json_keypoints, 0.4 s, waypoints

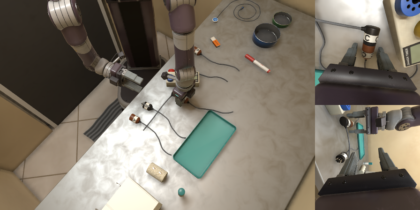R 446 83 124, 45 88 -16, -3 20 98, 58. L 466 270 23, 0 -1 -100, -77 63 0, 54. Camera 932 230 975, -42 -7 -91, 0 100 -8
{"right": {"points": [393.0, -22.3, 143.3, 447.4, 75.7, 85.4, 445.3, 91.0, 161.8]}, "left": {"points": [466.7, 270.7, 142.9, 437.7, 293.0, 22.8, 494.8, 246.2, 23.0]}}

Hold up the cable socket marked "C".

{"right": {"points": [392.8, -22.2, 142.9, 447.6, 75.6, 85.1, 445.2, 91.1, 161.5]}, "left": {"points": [466.4, 271.2, 139.7, 437.7, 292.9, 19.5, 495.0, 246.3, 20.0]}}
